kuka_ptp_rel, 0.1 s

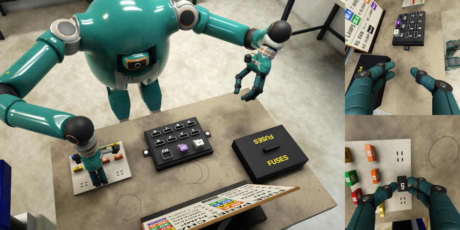R joints 91 68 -57 98 -94 93 -129, 545 -243 45, 8 0 -100, 100 -1 8, 20, tips 0 -19 145, 12 18 147, -12 19 146. L joints 43 68 17 111 -80 97 -140, 466 303 152, 28 -56 -78, -96 -10 -27, 32, tips 0 25 145, 12 -24 147, -12 -24 147. Torso joints 415. Base. Camera 948 -156 814, -57 23 -79, 35 94 1

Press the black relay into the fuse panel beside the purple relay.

R: GRIP(15.9)
R: SET_thumb({thumb_x 0.0, thumb_y 5.1, thumb_z -2.3})
R: SET_index({index_x 0.0, index_y -3.6, index_z -1.3})
R: SET_middle({middle_x 0.0, middle_y -2.6, middle_z -1.3})
L: GRIP(32.4)
